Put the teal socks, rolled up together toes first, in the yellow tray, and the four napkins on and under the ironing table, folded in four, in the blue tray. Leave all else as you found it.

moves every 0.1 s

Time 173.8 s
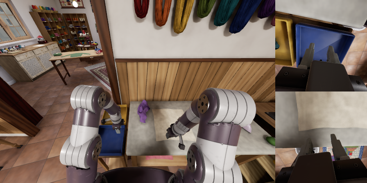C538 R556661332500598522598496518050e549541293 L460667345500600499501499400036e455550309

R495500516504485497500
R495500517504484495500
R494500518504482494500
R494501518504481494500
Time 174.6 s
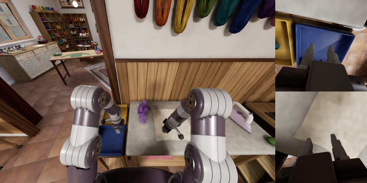C538 R551663347503595531573477565050e546546300 L460668345500600499501499400036e455550310

R491503514501479491500e492507508
R491504512499478491500e493507509
R490505509498478491500e492509506 Le500500501
R489505508498478492500e492508505
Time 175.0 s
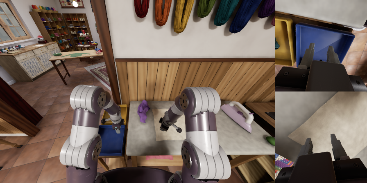C538 R547665353506595531545469584050e543549304 L460667345500600499501499400036e455550309

R488506505497479492500e492508505 Le500500502
R489506503497480493500e492507506
R490505501496483493500e493506505
R491504497493487494500e493505504
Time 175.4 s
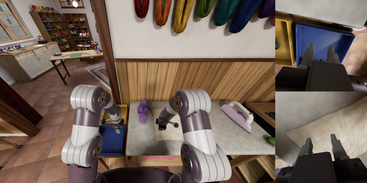C538 R543668355508595529519470594050e539552306 L460667345500600499501499400036e455550309

R492502492491491496500e493504501 Le500501500
R490500487490493498500e494501501
R488499485490495500500e495499501
R486499485490497502500e496500501
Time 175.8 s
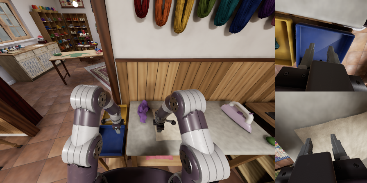C538 R538669351510598515504484599050e536553307 L460667345500600499501499400036e455550309

R485498486490497504500e497500500
R484497488492497505500e497500500
R485497490494497505500e498500500
R488498492495498504500e498500501
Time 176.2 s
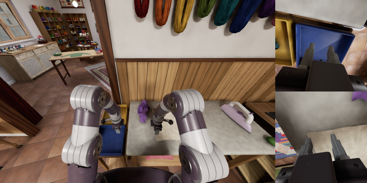C538 R531668346503600504500496600050e535552306 L460667345500600499501499400036e455550309

R491498494496499503500e499501501
R495499497498499502500e500501501
R498499498e500500500
Re500500500
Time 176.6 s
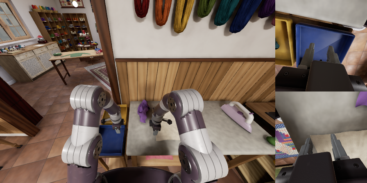C538 R529668344500600500499500600050e535552306 L460667345500600499501499400036e455550309

hold
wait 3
R500498500
hold
R500498500
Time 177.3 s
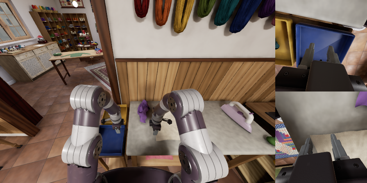C538 R529667345500600500499500600050e535552306 L460667345500600499501499400036e455550309

hold
hold
hold
B500497500
B499489500
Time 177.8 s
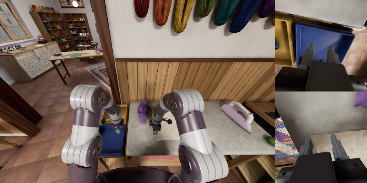C538 R529667345500600500499500600050e535552306 L460667345500600499501499400036e455550309

B499477501
B498465501
B497456501
R504500499 B497448501
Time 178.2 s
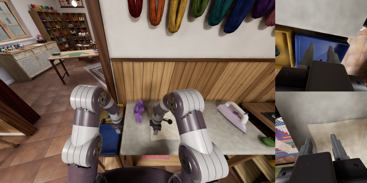C538 R530667345500600500499500600050e536552306 L461667345500600499501499400036e456550309

B497442501
B497436502
B497434502
B496433501
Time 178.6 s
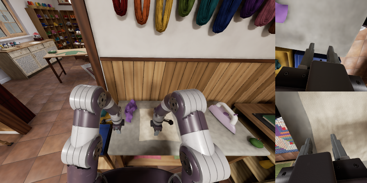C538 R532667342501600500499500600050e540551301 L463667342500600499501499400036e460549304

B496436501
B497439501
B497445501
B497453500
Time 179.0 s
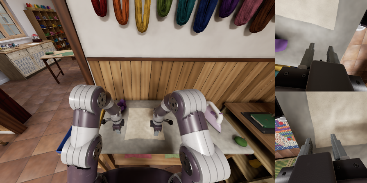C538 R530667342500600500499500600050e540552302 L461667342500600499501499400036e460549305

B498463500
B499473500
B499483501
hold
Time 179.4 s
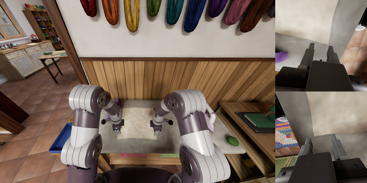C538 R530667342500600500499500600050e537551302 L461667342500600499501499400036e457549305

hold
hold
hold
hold
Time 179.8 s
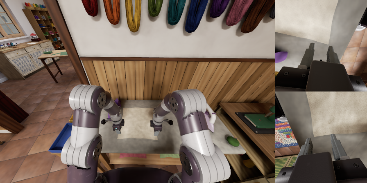C538 R531667342500600500499500600050e539551302 L462667342500600499501499400036e459549305

hold
hold
hold
hold
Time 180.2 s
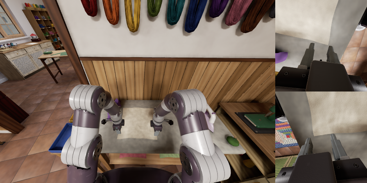C538 R531667342500600500499500600050e538551302 L462667342500600499501499400036e458549305

hold
R501510498500500500496e494507515 L502510497e499507518
R500520497500501500491 L503521496
R499524497 L503526496501501500500
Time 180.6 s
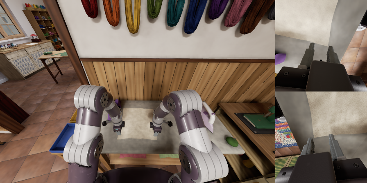C538 R531673342500600500499500600041e537555306 L462673342500600499501499400036e459553310

R499524497500500501495 L503526496
R499522496501500501500 L503523495
R500521496501501500500 L502522495
R501516497 L502516497
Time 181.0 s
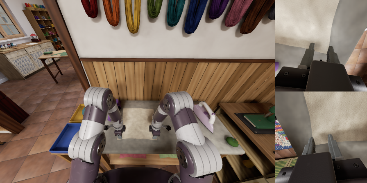C538 R530683341500600500500500600036e536562311 L463684340500600500500500400036e461559316

R501510499 L501510499
R501507499 L501507499
R501506499 L501505498
L502503498
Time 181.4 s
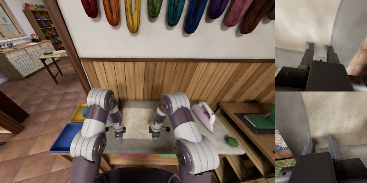C538 R530686341500600500500500600036e536564313 L463687340500600500500500400036e461562318

hold
L501500499
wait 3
R502501498 L502501498
hold
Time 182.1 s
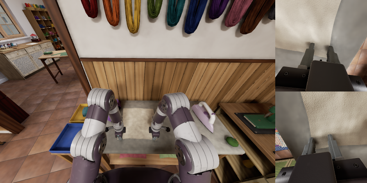C538 R530687341500600500500500600036e536564313 L463688340500600500500500400036e462562318

hold
R501501499 L502500499
hold
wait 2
R501501499 L501502498
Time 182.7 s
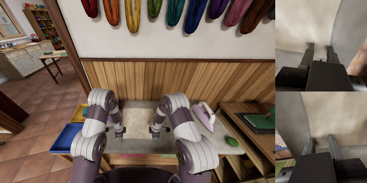C538 R530687341500600500500500600036e536565314 L463688340500600500500500400036e462563318

R501502499
R501503499 L501502499
R501503499
hold
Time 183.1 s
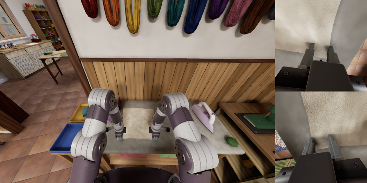C538 R530687341500600500500500600036e535565314 L463688340500600500500500400035e462563319

hold
L501503499
hold
L501502499
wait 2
R502502499500500500492 L501502499500500500492
hold
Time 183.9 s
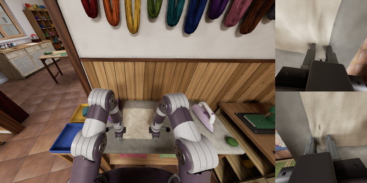C538 R530687341500600500500500600028e536565314 L463688340500600499500499400028e462563319

R501503499
hold
R501503499500500501494 L501502499501500501494
hold
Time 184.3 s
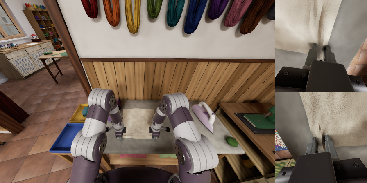C538 R530687341500600500500500600023e536565314 L463688340500600500500500400023e462563319

R501502499500500500500
hold
R501503499500500500493 L501502500500500500493
hold
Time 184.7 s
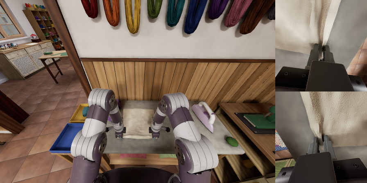C538 R530687341500600500500500600016e536565314 L463688340500600499500499400016e462563319

hold
hold
R502503498500500500494 L501503500501500500494
hold
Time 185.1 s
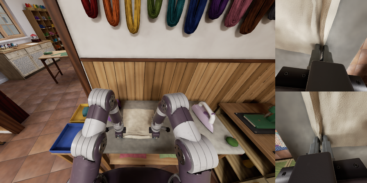C538 R530687341500600500500500600011e536565315 L463688340500600500500500400011e462563319

R501503499 L501502499
hold
R501503499500500500496 L501502500500500500496
hold
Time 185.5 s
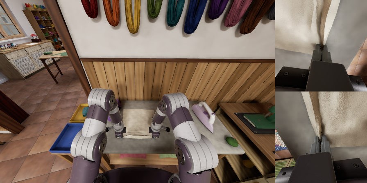C538 R530687341500600500500500600008e535565314 L463688340500600500500500400006e461563319

L501503499
hold
L501502499
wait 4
L501503499
hold
hold
L501502499
hold
hold
hold
L501503499
hold
hold
L501502499
hold
hold
hold
L501503499
hold
hold
L501502499
hold
hold
L501503499
hold
hold
L501502499
hold
hold
hold
L501503499
hold
hold
hold
L501502499
hold
hold
L501503499
hold
hold
L501502499
hold
hold
L501503499
hold
hold
L501502499
hold
hold
L501503499
hold
hold
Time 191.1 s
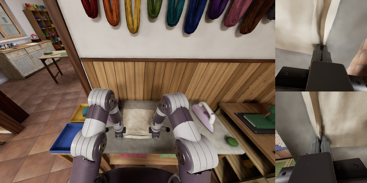C538 R530687341501600500500500600008e535565314 L463688340500600500500500400006e461563319

R502502498500500501500 L501502499500500501500
R502501498 L501501499
R501500498 L502500499500501501500
R501498498 L502498499500501501490
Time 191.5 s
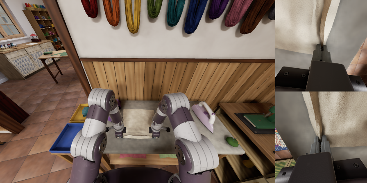C538 R530687341500600500500500600008e536565314 L463688340499600500499500400004e462563318

R502491497 L501492498
R502485495 L501486497
R501483493 L501483497
R501482493 L501481496
